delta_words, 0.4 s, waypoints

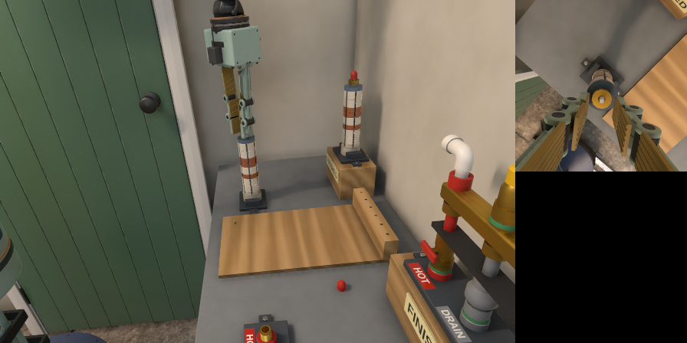R -69 292 826, -1 100 1, 62 1 -79, 36. Base. Camera 534, -4 46 89, 100 9 0

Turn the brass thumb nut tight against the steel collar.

R right 6 near 3 ccw 37 open 1 B500500500
